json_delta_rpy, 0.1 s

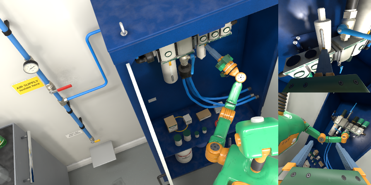R 278 -91 675, 0 100 -6, 91 3 41, 80. L 546 374 757, 34 87 35, -93 36 0, 0. Camera -425 13 1874, 43 41 -80, 46 -87 -20

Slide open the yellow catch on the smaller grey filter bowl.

{"right": {"position": {"x": 1.5, "y": 4.2, "z": 0.1}, "rotation": {"roll": -0.2, "pitch": 0.1, "yaw": 0.0}}, "left": {"position": {"x": 0.6, "y": 0.4, "z": -1.4}}}
